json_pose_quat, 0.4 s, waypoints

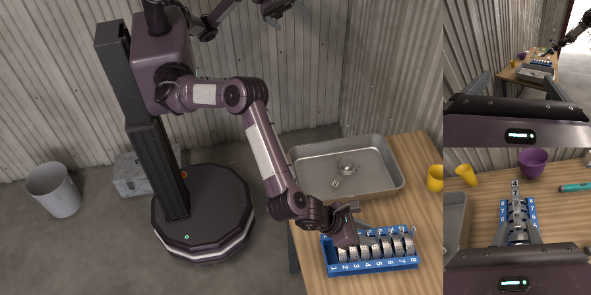R 529 -679 115, 74 -5 -67, -6 -100 0, 36. L 504 103 286, 39 -92 -7, -92 -39 -8, 110. Camera 231 -1191 1140, -4 66 -75, 98 -11 -14
{"right": {"position": [0.529, -0.679, 0.115], "rotation": [0.013, 0.912, -0.030, 0.408], "gripper": 0.036}, "left": {"position": [0.504, 0.103, 0.286], "rotation": [0.350, 0.594, -0.429, 0.584], "gripper": 0.110}}

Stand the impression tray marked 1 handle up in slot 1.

{"right": {"position": [0.530, -0.679, 0.114], "gripper": 0.000}, "left": {"rotation": [0.350, 0.593, -0.428, 0.585]}}
